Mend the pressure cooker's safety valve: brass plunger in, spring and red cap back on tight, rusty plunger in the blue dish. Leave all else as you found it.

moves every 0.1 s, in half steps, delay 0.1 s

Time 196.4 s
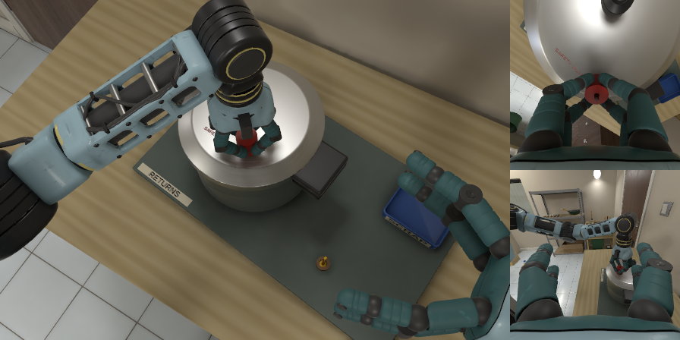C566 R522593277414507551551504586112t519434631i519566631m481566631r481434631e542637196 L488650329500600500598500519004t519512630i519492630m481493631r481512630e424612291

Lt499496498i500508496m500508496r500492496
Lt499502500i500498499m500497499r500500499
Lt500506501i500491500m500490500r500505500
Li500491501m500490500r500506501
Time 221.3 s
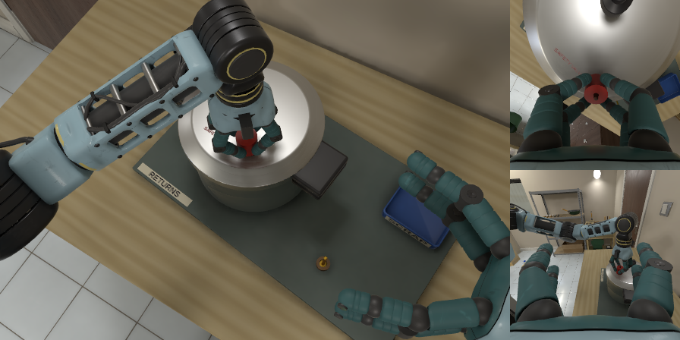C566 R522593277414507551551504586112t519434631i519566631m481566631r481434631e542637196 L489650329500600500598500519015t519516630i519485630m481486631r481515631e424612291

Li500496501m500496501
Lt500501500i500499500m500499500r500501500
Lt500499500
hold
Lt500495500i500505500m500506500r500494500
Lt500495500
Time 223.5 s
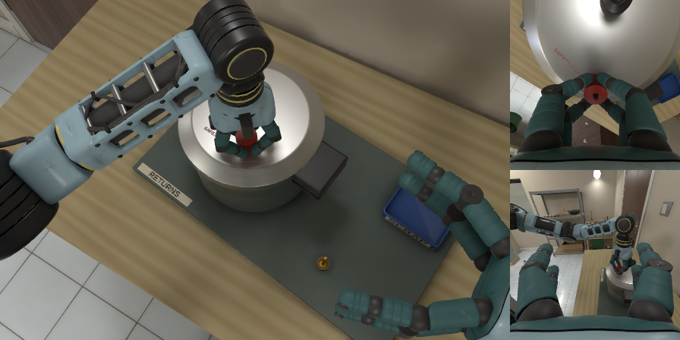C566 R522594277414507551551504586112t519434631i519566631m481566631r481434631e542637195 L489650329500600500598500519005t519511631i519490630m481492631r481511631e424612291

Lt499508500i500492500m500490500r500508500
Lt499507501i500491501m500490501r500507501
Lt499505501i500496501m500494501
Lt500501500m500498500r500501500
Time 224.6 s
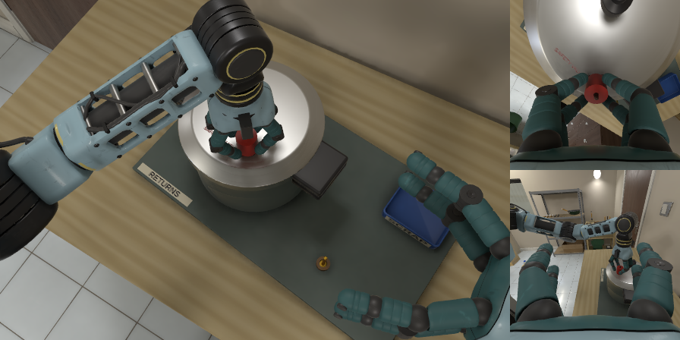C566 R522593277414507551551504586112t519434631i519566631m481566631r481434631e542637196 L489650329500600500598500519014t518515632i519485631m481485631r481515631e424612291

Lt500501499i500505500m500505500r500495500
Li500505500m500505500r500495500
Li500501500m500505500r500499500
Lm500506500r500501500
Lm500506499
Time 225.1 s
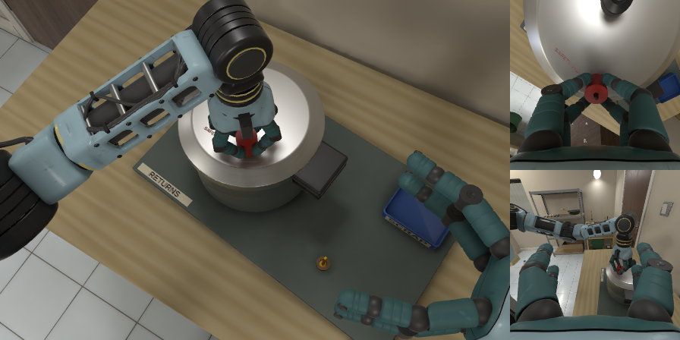C566 R522593277414507551551504586112t519434631i519566631m481566631r481434631e542637196 L489650329500600500598500519013t518517631i519488632m481491632r481514632e424612291

Lt500498499i500505498m500504498r500495498
Lt500493498i500512495m500509495r500487495
Lt500489496i500517492m500515492r500481492
Lt500489496i500518492m500517491r500481492
Li500517492
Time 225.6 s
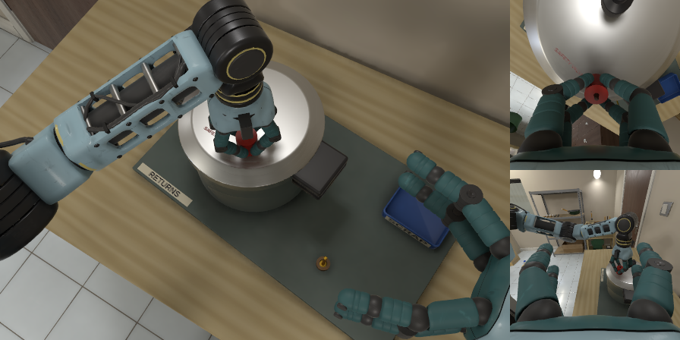C566 R522593277414507551551504586112t519434631i519566631m481566631r481434631e542637196 L489650329500600500598500519006t519513630i519491630m481493630r481510631e424612291

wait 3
Li500516492m500515492r500484492
Lt500496498i500510495m500509495r500489495
Lt500501500i500499499m500498499r500499498
Lt499505501i500492500m500490500r500507500
Lt499505502i500491501m500489501r500507501
Lt499505502i500491501m500489501r500508501
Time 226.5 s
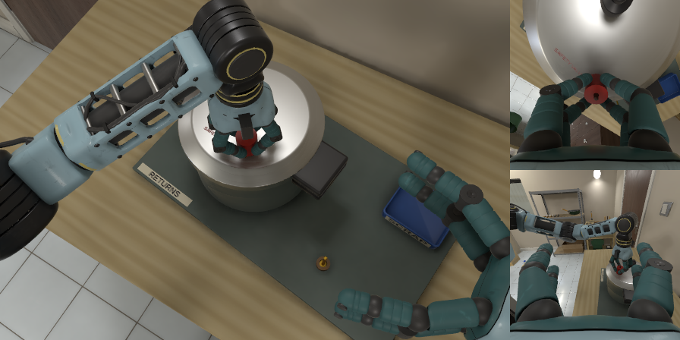C566 R522593277414507551551504586112t519434631i519566631m481566631r481434631e542637196 L489650329500600500598500519015t519516631i519485631m481486630r481515631e424612291

Lt500503501i500495501m500494501r500504501
Lt500501500i500499500m500499500r500501500
Lt500499500
hold
Lt500494500i500505500m500505500r500494500
Lt500494500
Lt500494499i500505500m500505500r500495500
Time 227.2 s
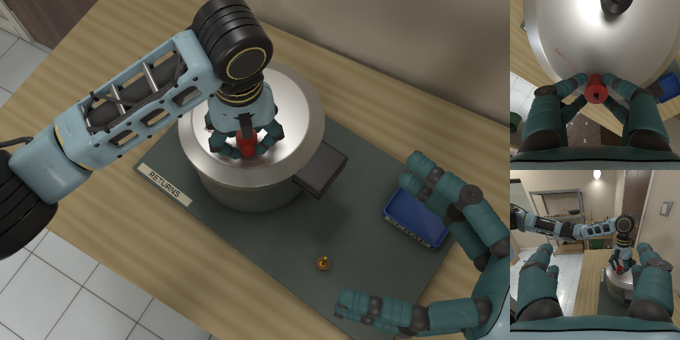C566 R522593277414507551551504586112t519434631i519566631m481566631r481434631e542637196 L489650329500600500598500519016t518516632i519484631m481484631r481516631e424612291

Lt500500499i500505500m500505500r500494500
Li500505500m500505500r500494500
Li500501500m500505500r500500499
Lm500505500
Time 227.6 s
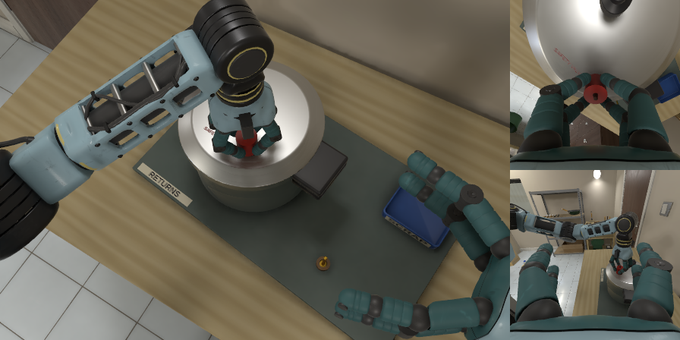C566 R522593277414507551551504586112t519434631i519566631m481566631r481434631e542637195 L489650329500600500598500519011t518515631i519488632m481489631r481512632e424612291

Lm500505500r500500499
Lm500506500
Lt500495498i500508497m500507496r500492497
Lt500491497i500514494m500513493r500485494
Lt500488495i500518491m500517490r500481491
Li500517492
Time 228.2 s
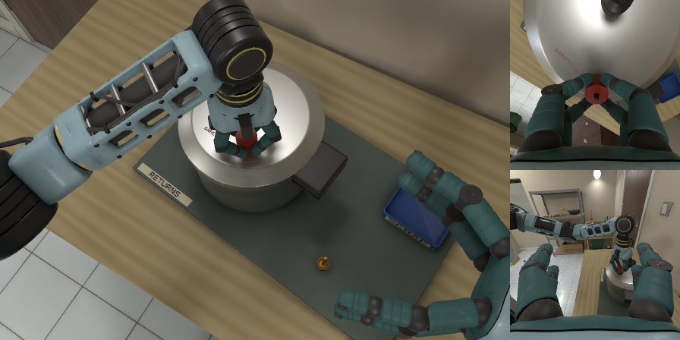C566 R522593277414507551551504586112t519434631i519566631m481566631r481434631e542637196 L489650329500600500598500519005t519512630i519491630m481494630r481510630e424612291

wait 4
L498494498
hold
hold
hold
Li500515493m500515492r500484493
Lt499495498i500510495m500509495r500489495
Lt499501500i500499499m500498499r500499499
Lt499505502i500492501m500490501r500506501
Lt500506502i500491501m500489501r500507501
Lt500505501i500492501m500490501r500508501
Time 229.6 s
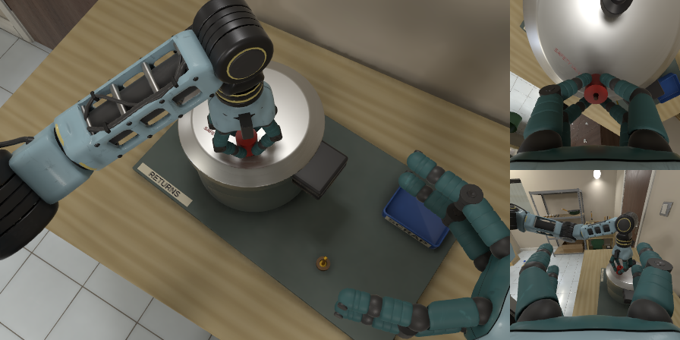C566 R522593277414507551551504586112t519434631i519566631m481566631r481434631e542637195 L489649329500600500598500519015t519516631i519485631m481486631r481515631e424612291

Lt500503500i500496500m500495500r500505500
Lt500501500i500499500m500499500r500502500
Lt500499500r500499500
Li500501500
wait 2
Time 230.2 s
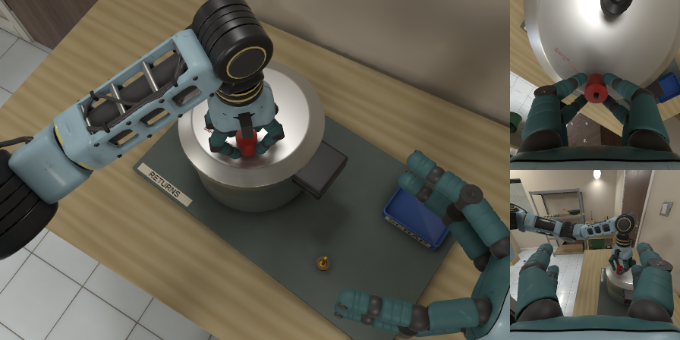C566 R522593277414507551551504586112t519434631i519566631m481566631r481434631e542637196 L489649329500600500598500519020t519518631i519482631m481482631r481518631e424612291

Lt500494500i500505500m500506500r500494500
hold
Lt500497500i500505500m500506500r500494500
Lt500501500i500505500m500506500r500494500
Li500505500m500506500r500499500
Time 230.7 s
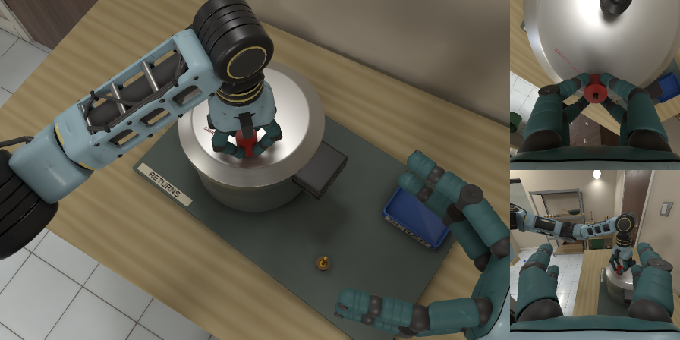C566 R522594277414507551551504586112t519434631i519566631m481566631r481434631e542637196 L489649329500600500598500519012t519515632i519487631m481488631r481513632e424612291

Li500501500m500506500
Lt500500499i500499499m500506499r500500499
Lt500493498i500508497m500507497r500490497
Lt500489496i500514494m500512493r500483493
Lm500512493
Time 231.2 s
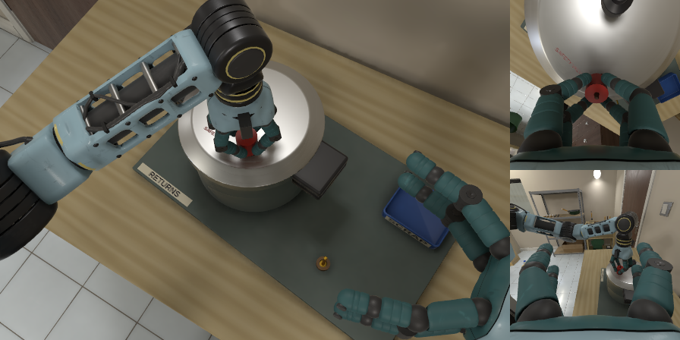C566 R522593277414507551551504586112t519434631i519566631m481566631r481434631e542637196 L489649329500600500598500519009t519514631i519489631m481492632r481512632e424612291

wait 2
Li500513494m500512494
hold
Lt499496498i500508496m500506496r500491495
Lt499502499i500499499m500497499r500501498
Lt499505501i500493501m500490501r500507500
Lt500505501i500492501m500490501r500508501
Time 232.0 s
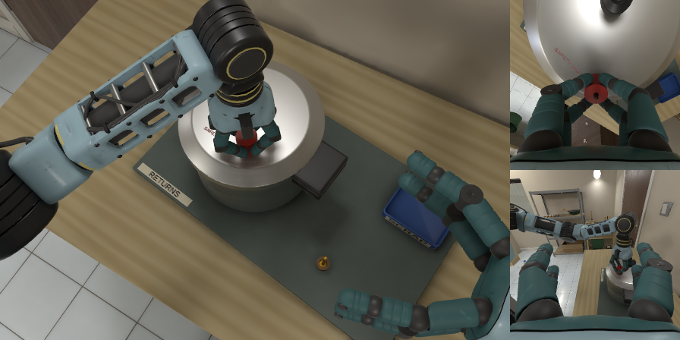C566 R522594277414507551551504586112t519434631i519566631m481566631r481434631e542637196 L489650329500600500598500519009t519514630i519489630m481491630r481512630e424612291

Lt500505501i500492501m500490501r500507501
Li500496500m500495500
Lt500501500i500499500m500499500r500501500
hold
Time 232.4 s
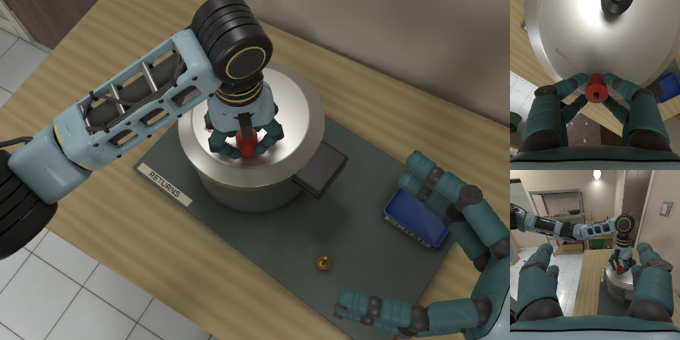C566 R522594277414507551551504586112t519434631i519566631m481566631r481434631e542637196 L489649329500600500598500519021t519519631i519481631m481482631r481519631e424612291

Lt500499500i500501500
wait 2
Lt500495500i500505500m500505500r500495500
hold
Lt500495500i500505500m500505500r500495500
Lt500494500i500505500m500505500r500494500
Lt500494500i500505500m500505500r500494500
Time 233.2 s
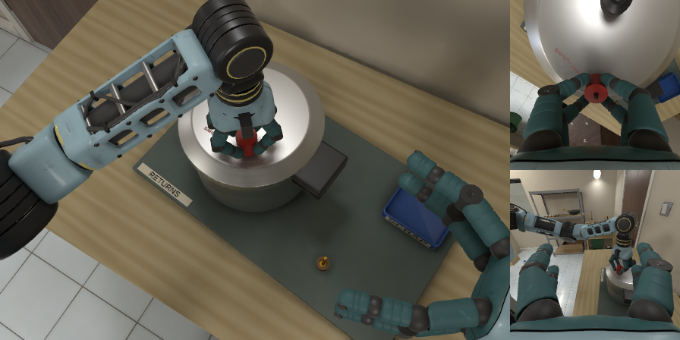C566 R522594277414507551551504586112t519434631i519566631m481566631r481434631e542637196 L489649329500600500598500519011t519514631i519487631m481487631r481514631e424612291

Lt500494500i500501500m500505500r500499500
Lt500493499m500506500
Lt500492498i500500499m500506499
L498500498t499495498i500505498m500504498r500495498
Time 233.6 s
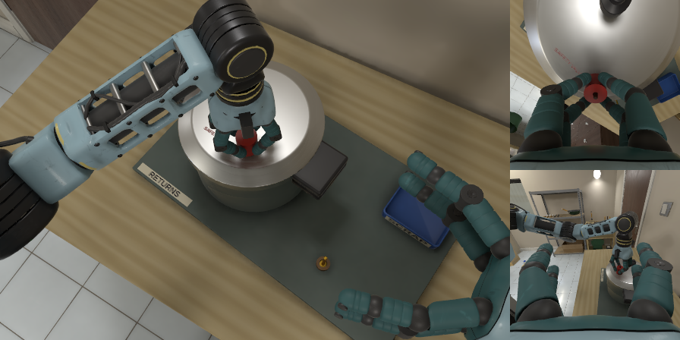C566 R522593277414507551551504586112t519434631i519566631m481566631r481434631e542637195 L489649329500600500598500519008t519511633i519487632m481490632r481513632e424612291

Lt499491496i500512496m500510495r500488495
Lt499487494i500518493m500516492r500482492
hold
Lt499490495i500513494m500513494r500487494
L496498498m500512494
Lt499491496
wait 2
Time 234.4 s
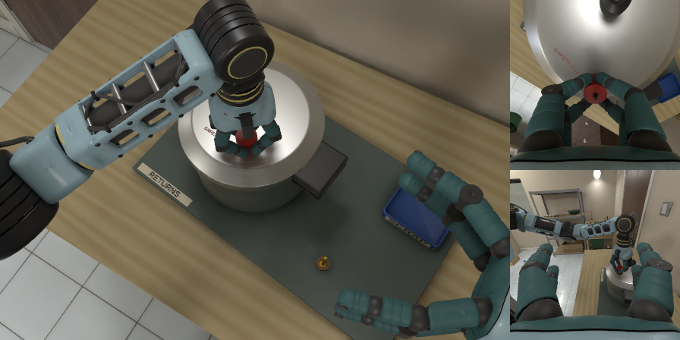C566 R522593277414507551551504586112t519434631i519566631m481566631r481434631e542637196 L489650329500600500598500519003t520508631i519490631m481492631r481510631e425612291

hold
Li500512495r500488495
Lt499495497i500508496m500507496r500492496
Lt499503499i500499499m500498499r500501499
Lt499508500i500493500m500491500r500507500
Lt499509500i500493500m500491500r500508500
Lt499508501i500493501m500491501r500507501
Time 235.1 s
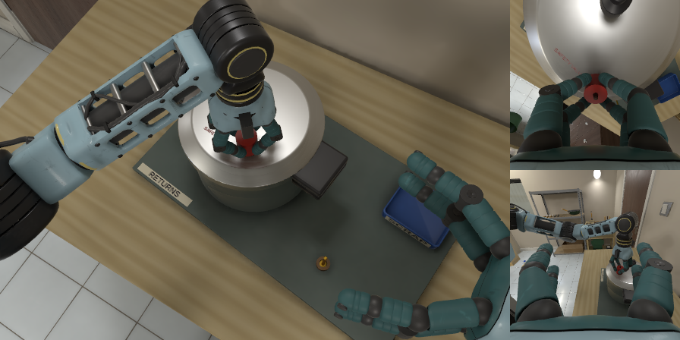C566 R522593277414507551551504586112t519434631i519566631m481566631r481434631e542637196 L489649329500600500598500519015t519516631i519485631m481485631r481515631e425612291

Lt499505500i500497500m500495500
Lt500501500i500499500m500499500r500501500
Lt500499500
Lt500498500r500499500
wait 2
Lt500495500i500505500m500504500r500495500
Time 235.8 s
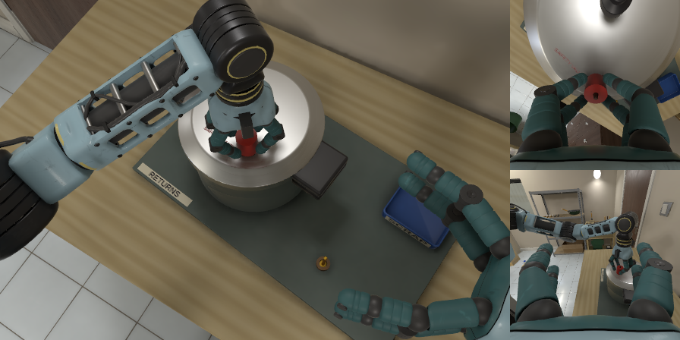C566 R522593277414507551551504586112t519434631i519566631m481566631r481434631e542637196 L489649329500600500598500519020t518518631i519482631m481482631r481518631e425612291

Lt500495500r500495500
Lt500495500m500504500r500495500
Lt500500499i500505500m500504500r500495500
Li500505500m500504500r500495500
Lt500501500i500501500m500504500r500499500
Li500499500m500505500
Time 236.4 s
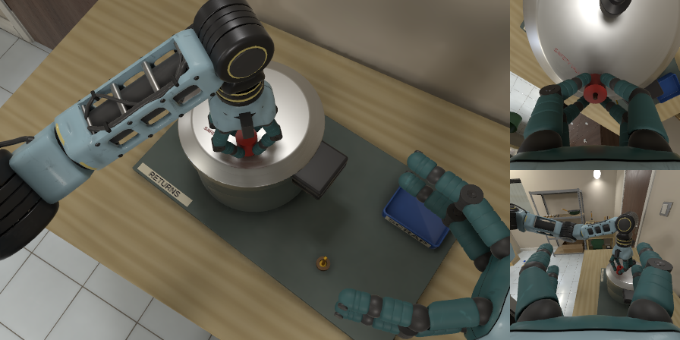C566 R522593277414507551551504586112t519434631i519566631m481566631r481434631e542637196 L489649329500600500598500519012t518516631i519488631m481488631r481513632e425612291

Lm500505500r500500499
Lm500505500
Lm500506500
Lt500496499i500505498m500505498r500495498
Lt500492497i500511496m500511495r500488496
Lt500488495i500517492m500516491r500482492
Lt500490496i500515494m500515492r500484493
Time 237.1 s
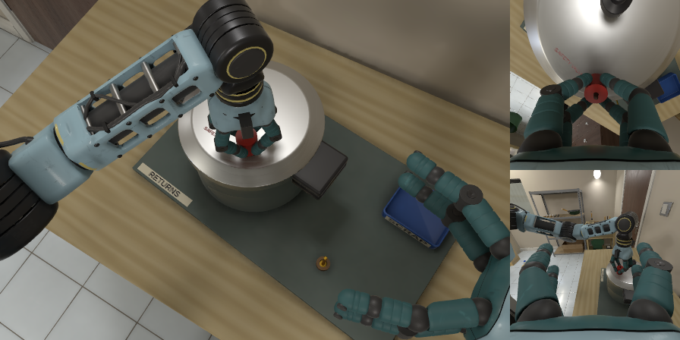C566 R522593277414507551551504586112t519434631i519566631m481566631r481434631e542637196 L489650329500600500598500519007t519513630i519490630m481492631r481511631e425612291

L498498498t500494497i500511495m500512494r500488495
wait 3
Lm500511494r500489495
Lt499497499i500506497m500506496r500493497
Lt499502500i500498499m500497499r500501499
Lt499506501i500493500m500490500r500507500
Li500493501m500490501r500507501
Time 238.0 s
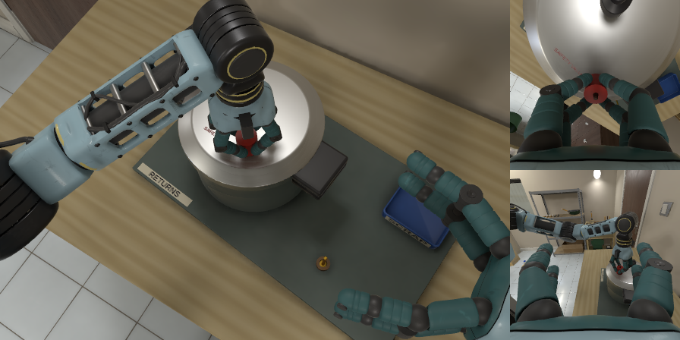C566 R522593277414507551551504586112t519434631i519566631m481566631r481434631e542637196 L489650329500600500598500519011t519514630i519487630m481489630r481512630e425612291

Lt500505502i500493502m500491501r500507501
Lt500502501i500496501r500504501
Li500499500m500499500r500501500
Lt500499500
hold
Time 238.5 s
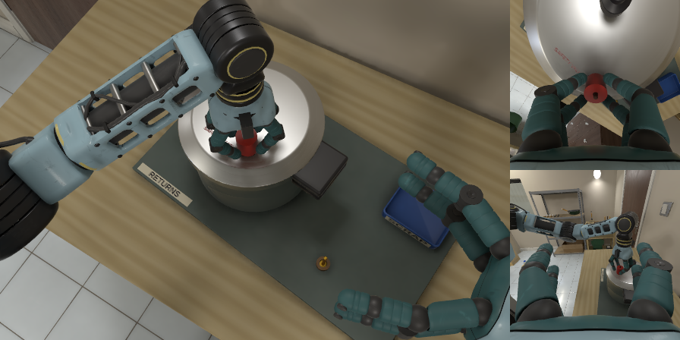C566 R522593277414507551551504586112t519434631i519566631m481566631r481434631e542637196 L489649329500600500598500519020t518518631i519482631m481481631r481518631e425612291

Lt500494500i500505500m500505500r500495500
Lm500505500
Lt500494500i500505500m500505500r500495500
Lt500500499i500505500m500505500r500495500
Li500505500m500505500r500495500
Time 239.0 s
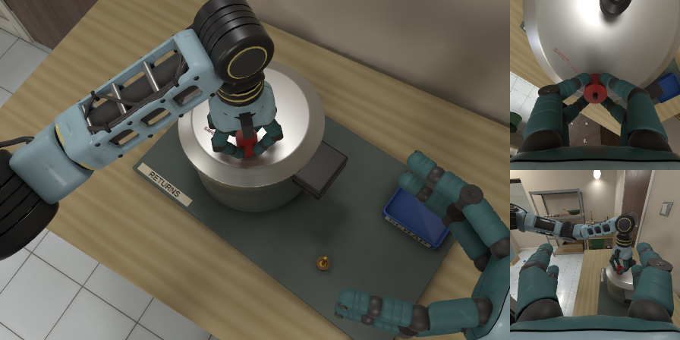C566 R522593277414507551551504586112t519434631i519566631m481566631r481434631e542637196 L489650329500600500598500519011t519515631i519488632m481488631r481512632e425612291

Li500500499m500505500r500499500
Li500499500m500506500
Lm500506499
Li500502500m500503499r500496499
Lt500495498i500509497m500508496r500490496
Lt500490496i500515493m500514492r500483492
Lt500488495i500518491m500518490r500481490
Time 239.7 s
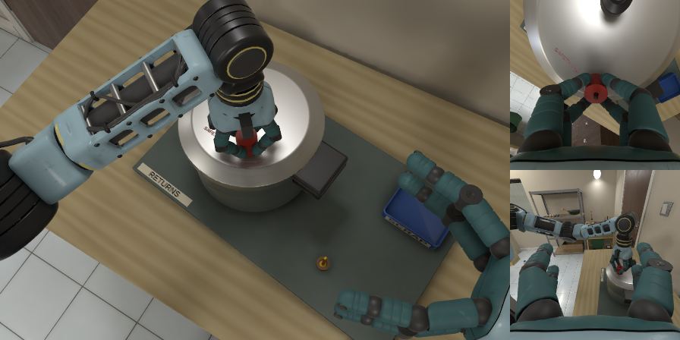C566 R522593277414507551551504586112t519434631i519566631m481566631r481434631e542637196 L489650329500600500598500519009t519514630i519489631m481492631r481511631e425612291

Lt500490496r500482491
Lt500495498i500510495m500511495r500488495
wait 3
Li500510496r500488495
Lt499498500i500506498m500506497r500493497
Lt499503501i500499500m500497500r500501500
Lt499506502i500493501m500490501r500507501
Li500493500m500490500r500508500
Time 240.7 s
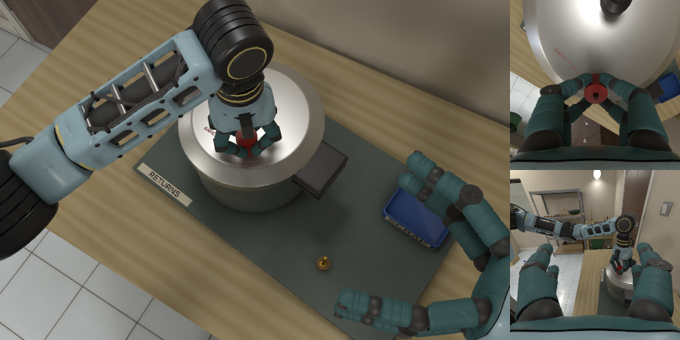C566 R522593277414507551551504586112t519434631i519566631m481566631r481434631e542637196 L489650329500600500598500519011t519514631i519487631m481489631r481512631e425612291

Lt500505500i500493500m500490500r500508500
Lt500502500i500497500m500495500r500504500
Lm500499500r500501500
Lt500499500
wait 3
Lt500495500i500504500m500504500r500495500
hold
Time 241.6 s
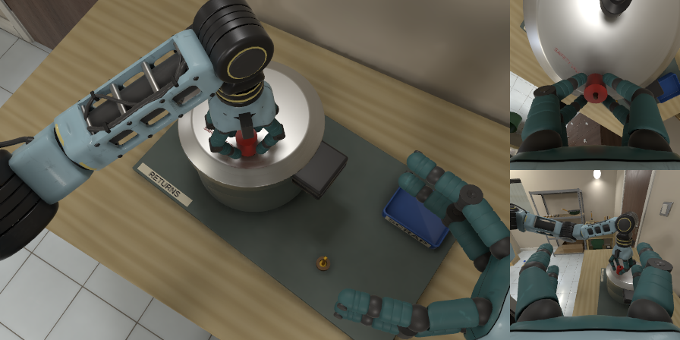C566 R522593277414507551551504586112t519434631i519566631m481566631r481434631e542637196 L489649329500600500598500519018t519517631i519482631m481482631r481518631e425612291

Lt500495500i500504500m500504500r500495500
Lt500501500i500504500m500504500r500495500
Li500504500m500504500r500495500
Li500504500m500504500r500495500
Li500499500m500504500r500501500
Li500499500m500505500
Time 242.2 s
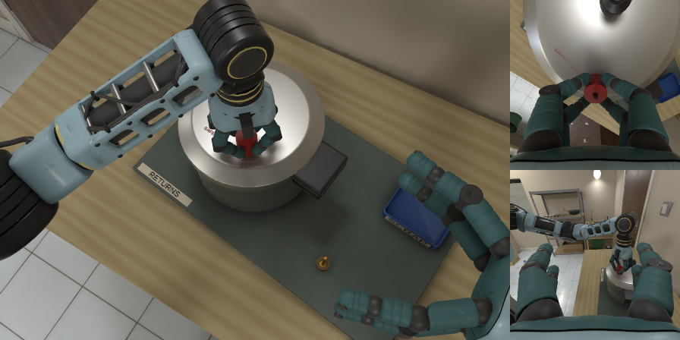C566 R522593277414507551551504586112t519434631i519566631m481566631r481434631e542637196 L489649329500600500598500519013t519516631i519486631m481490631r481513632e425612291

Lm500505500r500501499
Lm500505500
Lt500498499i500502499m500502499r500497499
Lt500494498i500509497m500508496r500491497
Lt500490496i500515494m500514493r500484494
Lt500488495i500517492m500518490r500482491
Lt500494497i500511495m500512494r500489495
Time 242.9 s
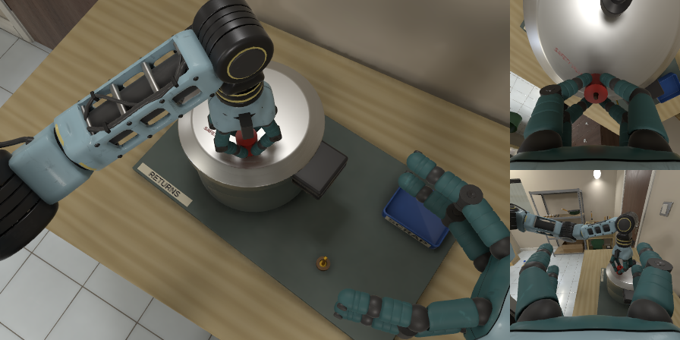C566 R522593277414507551551504586112t519434631i519566631m481566631r481434631e542637196 L489650329500600500598500519007t519513630i519489630m481493631r481510630e425612291

hold
Li500510496
Lt499495499
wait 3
Lm500511495
Lt500497499i500506497m500506497r500494497
Lt500502500i500498499m500496499r500502499
Lt500505501i500493501m500490501r500507501
Lt499505501i500493501m500490501r500507501
Lt499505501i500493501m500490501r500507501
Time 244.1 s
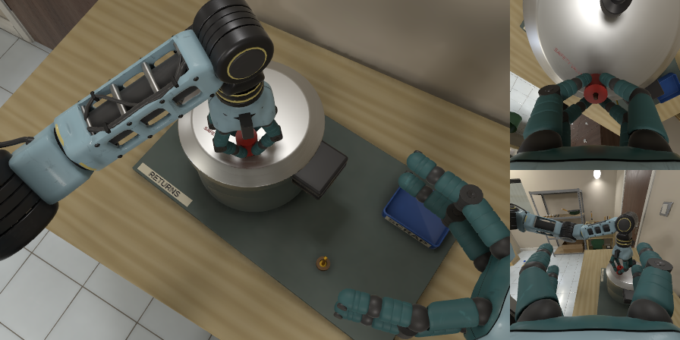C566 R522593277414507551551504586112t519434631i519566631m481566631r481434631e542637196 L489650329500600500598500519013t519515631i519486630m481487631r481514630e425612291

Lt500502500i500497500m500495500r500504500
Li500499500m500499500r500501500
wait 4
Lt500495500i500505500m500505500r500495500
hold
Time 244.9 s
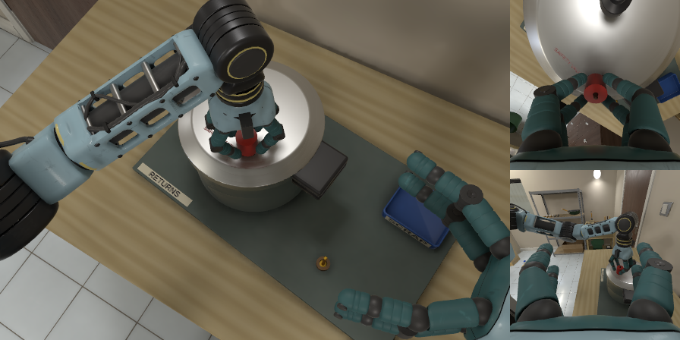C566 R522593277414507551551504586112t519434631i519566631m481566631r481434631e542637196 L489649329500600500598500519019t519517631i519482631m481483631r481517631e425612291

Lm500505500r500495500
Lt500501500i500505500m500505500r500495500
Lm500505500r500495500
Li500502500m500505500r500499500
Li500499500m500506500r500501500
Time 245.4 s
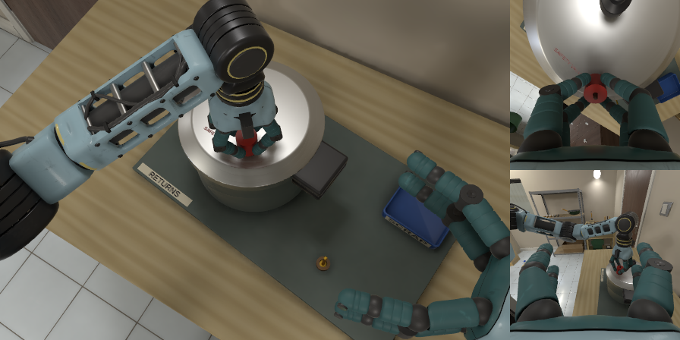C566 R522593277414507551551504586112t519434631i519566631m481566631r481434631e542637196 L489649329500600500598500519012t519516631i519487631m481490632r481513632e425612291

Lm500506500
Lt500497499i500505498m500504498r500494498
Lt500493498i500512496m500509495r500487495
Lt500491497i500514494m500513493r500485494
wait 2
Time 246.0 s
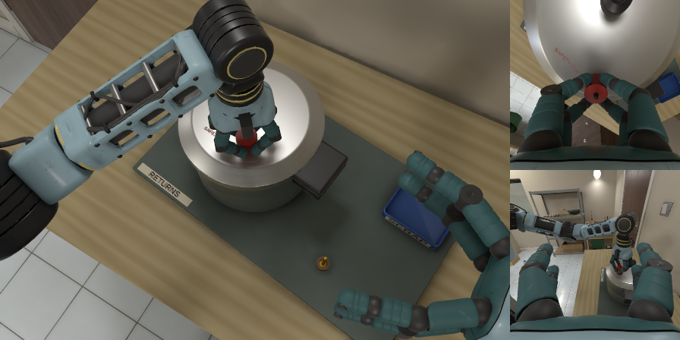C566 R522593277414507551551504586112t519434631i519566631m481566631r481434631e542637196 L489650329500600500598500519006t519512630i519490630m481493631r481510631e425612291

Lt499495498
Lm500511495
Lt499498499i500507497m500506497r500493497
Lt500502500i500499499m500497499r500501499
Lt500505501i500493501m500490500r500507500
Lt500505501i500493501m500490500r500508500
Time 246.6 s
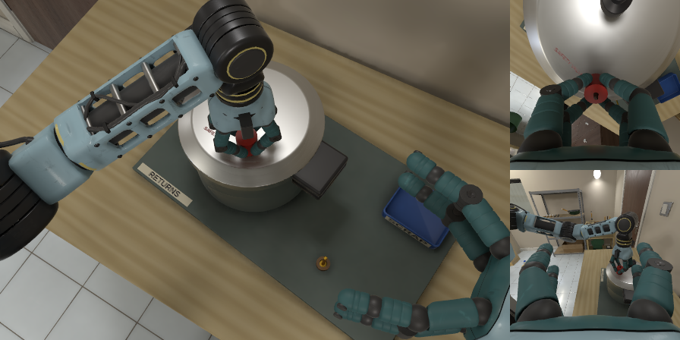C566 R522593277414507551551504586112t519434631i519566631m481566631r481434631e542637196 L489650329500600500598500519011t519515630i519487630m481489631r481512630e425612291

Lt499505501i500493501m500490501r500508501
Lt500502500i500496500m500496500r500504500
Li500499500m500499500r500501500
Lt500499500
Lr500499500
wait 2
Lt500495500i500505500m500505500r500496500
Lr500496500
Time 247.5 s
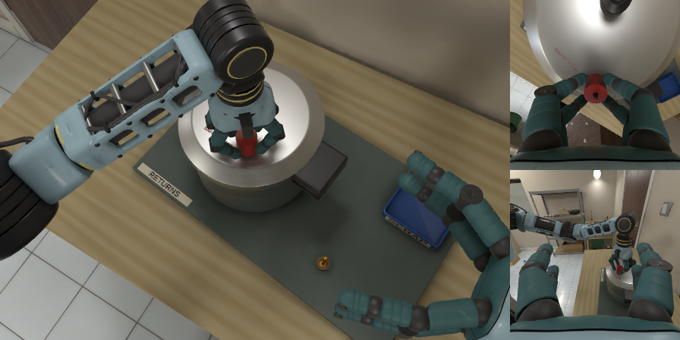C566 R522593277414507551551504586112t519434631i519566631m481566631r481434631e542637196 L489649329500600500598500519018t519517631i519483631m481482631r481517631e425612291

Lt500495500i500505500m500505500r500496500
Lt500501500i500505500m500505500r500496500
Lt500501500i500505500m500505500r500496500
Li500500499m500505500r500495500
Li500499500m500505500r500501500
